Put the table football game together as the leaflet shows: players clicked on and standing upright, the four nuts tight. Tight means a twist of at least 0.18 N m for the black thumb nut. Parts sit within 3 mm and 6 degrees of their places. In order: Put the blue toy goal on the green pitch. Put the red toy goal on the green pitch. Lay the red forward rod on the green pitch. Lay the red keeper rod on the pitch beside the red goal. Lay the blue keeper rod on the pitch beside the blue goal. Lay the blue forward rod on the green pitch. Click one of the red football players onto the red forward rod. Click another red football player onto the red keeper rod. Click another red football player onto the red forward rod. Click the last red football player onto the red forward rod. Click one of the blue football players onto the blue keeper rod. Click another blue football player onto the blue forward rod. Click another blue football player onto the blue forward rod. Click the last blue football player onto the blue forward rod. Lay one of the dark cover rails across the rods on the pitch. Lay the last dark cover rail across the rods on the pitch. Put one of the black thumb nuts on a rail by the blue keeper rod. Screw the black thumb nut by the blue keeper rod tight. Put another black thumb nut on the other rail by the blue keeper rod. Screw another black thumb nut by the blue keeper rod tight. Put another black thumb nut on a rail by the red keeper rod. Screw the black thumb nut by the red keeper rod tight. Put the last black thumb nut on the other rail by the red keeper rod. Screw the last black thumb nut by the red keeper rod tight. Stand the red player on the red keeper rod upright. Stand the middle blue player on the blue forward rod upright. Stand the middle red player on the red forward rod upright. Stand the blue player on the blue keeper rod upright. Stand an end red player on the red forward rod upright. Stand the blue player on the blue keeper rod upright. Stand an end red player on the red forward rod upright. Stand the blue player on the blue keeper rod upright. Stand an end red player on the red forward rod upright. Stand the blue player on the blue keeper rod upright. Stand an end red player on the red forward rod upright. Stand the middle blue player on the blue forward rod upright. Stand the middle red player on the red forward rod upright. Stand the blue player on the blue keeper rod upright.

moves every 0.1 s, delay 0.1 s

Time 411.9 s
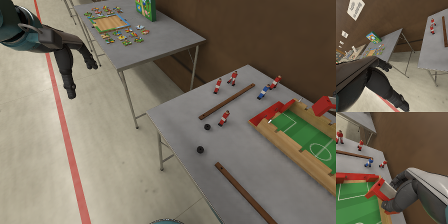C551 R647588339500600501525499597043t514516624i521574625m505574625e636533245 L449556329500600497492497400096t515512623i521394624m504394625e383539285

B510514504
Rt502521496m500491497 B505507502
R500500499
hold
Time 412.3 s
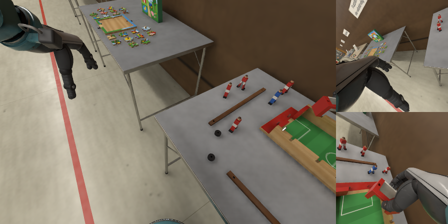C551 R647588339500600501525499597043t515516624i521574625m504574625e637533243 L449556329500600497492497400096t515512623i521394624m504394625e385539285

hold
hold
hold
hold
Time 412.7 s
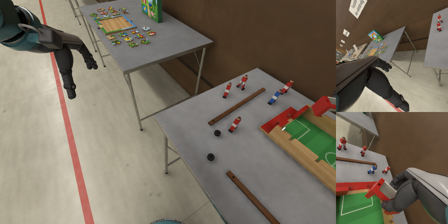C551 R647588339500600501525499597043t515516624i521574625m504574625e637533243 L449556329500600497492497400096t515512623i521394624m504394625e385539285

hold
R494500505500494500500
R488500510500487500500
R482500516500479500500
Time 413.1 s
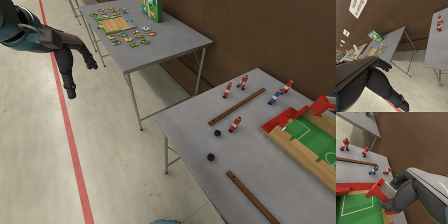C551 R644588342500600500512500599043t515516624i521574625m504573625e636533245 L449556329500600497492497400096t515512623i521394624m504394625e385539285

R477500520500474500500
R474502523500471500500
R473507523500470500500
R474517522500471499500
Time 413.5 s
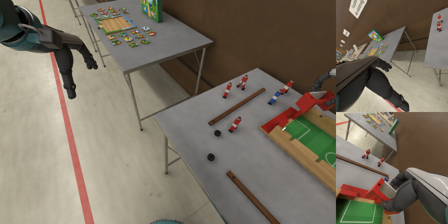C551 R633590351499600500470500595043t515516624i521574625m504573625e632535257 L449556329500600497492497400096t515512623i521394624m504394625e385539285

R477528520500475499500
R484537514500482500500
R491540508500489500500
R496535503500495499500
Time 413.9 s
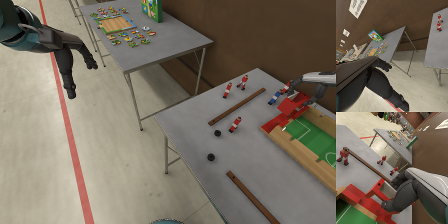C551 R627604356499600500450500586043t515516624i521574625m504573625e625543269 L449556329500600497492497400096t515512623i521394624m504394625e385539285

R499526501501498499500
R500513500
R500504500500500500500
hold
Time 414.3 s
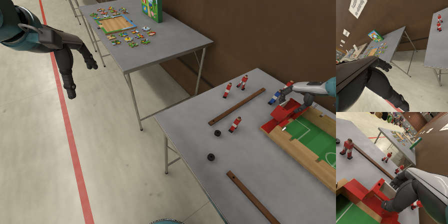C551 R626611357500600500448500585043t515516624i521574625m504573625e623547271 L449556329500600497492497400096t515512623i521394624m504394625e385539285

hold
hold
R501500499499499499500
R501501498498498499500
R501501498
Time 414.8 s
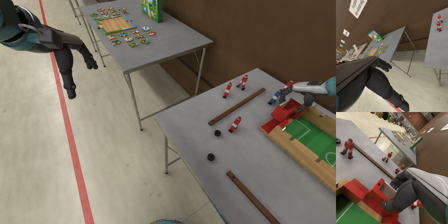C551 R627611356501600499447502585043t515516624i521574625m504573625e623547272 L449556329500600497492497400096t515512623i521394624m504394625e385539285

R501501498
R502500496499500500500e502496499
R502500496
R503499495
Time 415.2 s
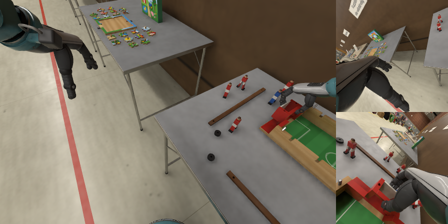C551 R627611355501600497446503584043t515516624i521574625m504573625e623546271 L449556329500600497492497400096t515512623i521394624m504394625e385539285

R503500494
R504500494
R503500495
hold
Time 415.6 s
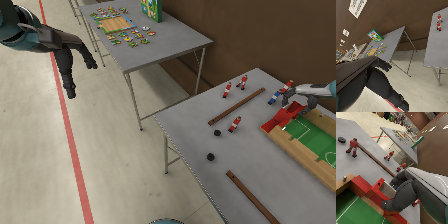C551 R629611353501600497446503584043t515516624i521574625m504573625e625545269 L449556329500600497492497400096t515512623i521394624m504394625e385539285

R501500499
hold
R500500500
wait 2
R500500500
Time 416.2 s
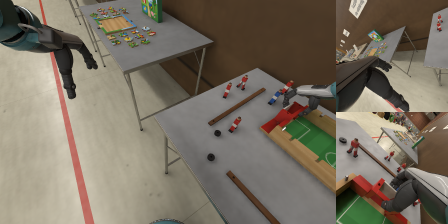C551 R629612352501600497446503584043t515516624i521574625m504573625e625545269 L449556329500600497492497400096t515512623i521394624m504394625e385539285

R500501500501500501500
R500501500502500501500
R500502499
R500503499
R500505500
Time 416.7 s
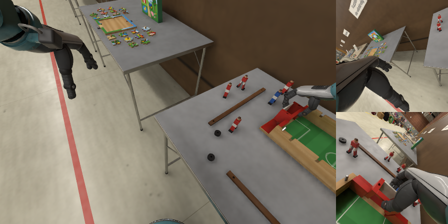C551 R629612352500600499446501584043t515516624i521574625m504573625e625546268 L449556329500600497492497400096t515512623i521394624m504394625e385539285

R500505500
R500506500
R500506500
R500506500
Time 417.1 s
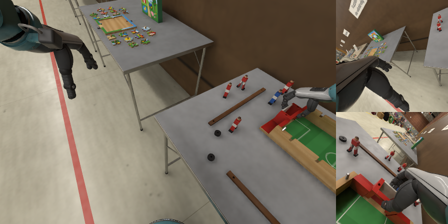C551 R629615352500600499446501584043t515516624i521574625m504574625e625548269 L449556329500600497492497400096t515512623i521394624m504394625e385539285

R500505500
R500506500
R500505500
hold
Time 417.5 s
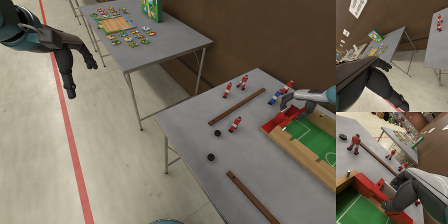C551 R629617352500600499446501584043t515516624i521573625m504573625e624549269 L449556329500600497492497400096t515512623i521394624m504394625e385539285

hold
Rt501511499i500494499m500496499
Rt500501500i500500501m500499500
Rt500499500i500501500m500501500
Rt500499500i500501500m500502500
Rt500498500i500502500m500502500
Rt500498500i500503500m500503500
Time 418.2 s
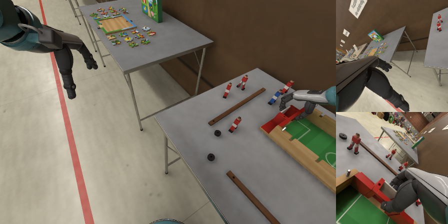C551 R629617352500600499446501584047t515514625i521576626m504576625e624549269 L449556329500600497492497400096t515512623i521394624m504394625e385539285

Rt500493500i500510500m500509500
Rt500495500
Rm500506500
hold
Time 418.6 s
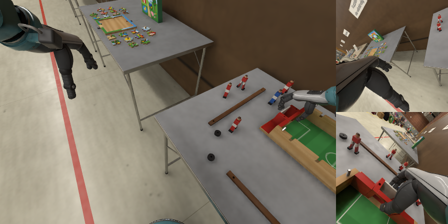C551 R629617352500600499446501584061t515508625i521585626m504584625e624549269 L449556329500600497492497400096t515512623i521394624m504394625e385539285

hold
hold
R500493499500499500500
R500482498500498500500
R498476491500491500500
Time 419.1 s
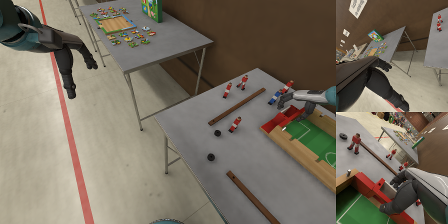C551 R629614352500600499445501584063t515508625i521586626m504585625e625547268 L449556329500600497492497400096t515512623i521394624m504394625e385539285

R496478480500481500500
R495483472500474500500
R495488468500470500500e506492489
R494491466500469500500
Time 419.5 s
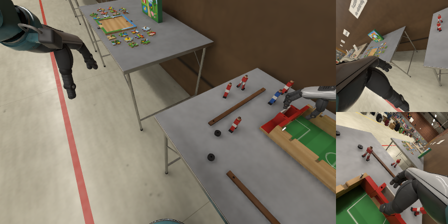C551 R627606342501600500420501561063t515508625i521586626m504585625e628544263 L449556329500600497492497400096t515512623i521394624m504394625e385539285

R493492466499468501500
R493493466499468501500
R493493467500468500500
R494493466500468500500
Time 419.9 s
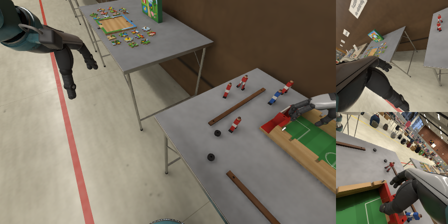C551 R624603327501600500402501519063t515508625i521586626m504585625e631542260 L449556329500600497492497400096t515512623i521394624m504394625e385539285

R494493466499468500500
R494493467499469500500
R494493467499469501500e504493490
R494493469499471501500
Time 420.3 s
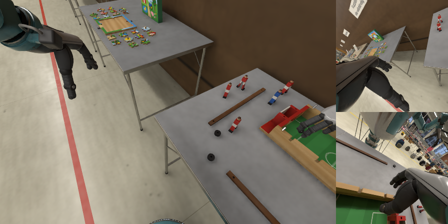C551 R622600315501600501402501479063t515508625i521586626m504585625e633540255 L449556329500600497492497400096t515512623i521394624m504394625e385539285

R494494473499474500500
R496496478499479500500
R497497484499485500500
R499498490499491500500
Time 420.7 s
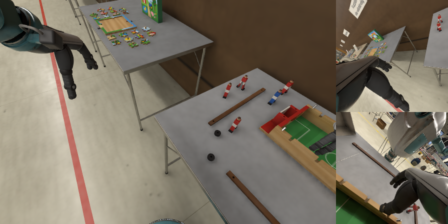C551 R620598304500600500417501445063t515508625i521586626m504585625e634539252 L449556329500600497492497400096t515512623i521394624m504394625e385539285

R499499496500496501500
hold
hold
hold
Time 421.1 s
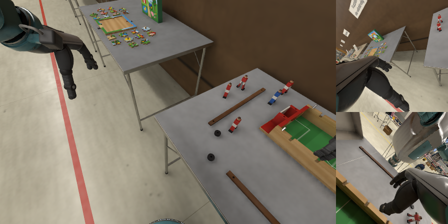C551 R620598303500600500419500442063t515508625i521586626m504585625e634539252 L449556329500600497492497400096t515512623i521394624m504394625e385539285

B499499500
B495496500
B489492500
B484488500
B479485500
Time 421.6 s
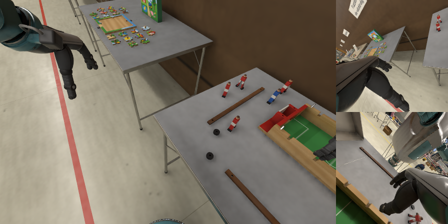C551 R620598303500600500419500442063t515508625i521586626m504585625e634539252 L449556329500600497492497400096t515512623i521394624m504394625e385539285

B474481500
B469477500
B465474500
B461471500
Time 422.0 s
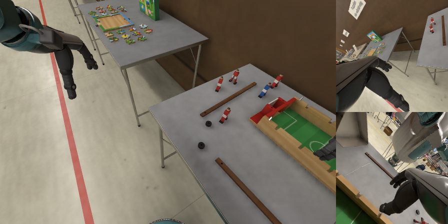C551 R620598303500600500419500442063t515508625i521586626m504585625e634539252 L449556329500600497492497400096t515512623i521394624m504394625e385539285

B457468500
B454466500
B451464500
B449462500
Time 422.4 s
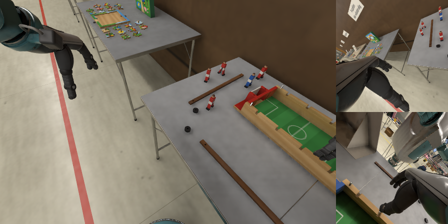C551 R620598303500600500419500442063t515508625i521586626m504585625e634539252 L449556329500600497492497400096t515512623i521394624m504394625e385539285

B447460500
B445459500
B443458500
B443458500
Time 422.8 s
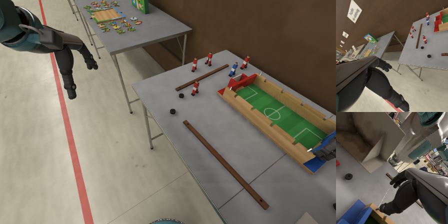C551 R620598303500600500419500442063t515508625i521586626m504585625e636539248 L449556329500600497492497400096t515512623i521394624m504394625e387539281

B443458500
B444458500
B445459500
B447460500
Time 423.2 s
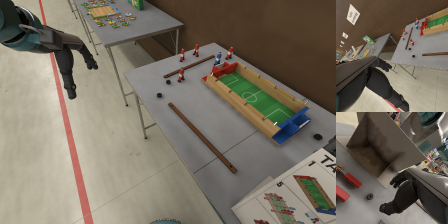C551 R620598303499600500419500442063t515508625i521586626m504585625e634539252 L449556329500600497492497400096t515512623i521394624m504394625e384539285

B449462500
B451464500
B453466500
B457468500
